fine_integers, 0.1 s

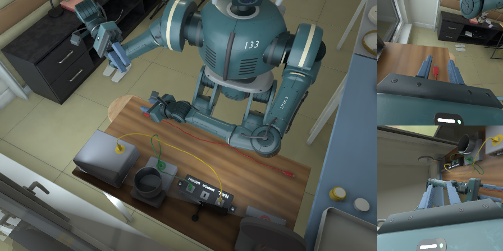R 309 -286 352, 45 79 -42, 10 -51 -85, 32. L 252 -282 84, -23 -85 -47, -97 26 0, 39. Base. Camera 797 154 936, -50 -24 -83, -38 92 -3
30912,-28608,35182,-20437,1770,-5477,3170,25176,-28174,8378,13144,-17095,7911,3869,0,0,0

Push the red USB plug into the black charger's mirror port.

30937,-28612,35180,-20433,1771,-5474,3169,25175,-28175,7081,13184,-17099,7889,3869,8,4,1
